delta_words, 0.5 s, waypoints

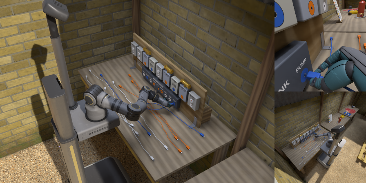R 228 1257 1398, 68 63 38, 48 0 -88, 3, tips 12 27 105, 13 49 106, 6 37 54. Base. Camera 1318, -1 63 78, 100 1 0

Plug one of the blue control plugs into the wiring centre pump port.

R right 5 away 5 tipaway 0 close 3t505529486i506472485m500500500 B500500500
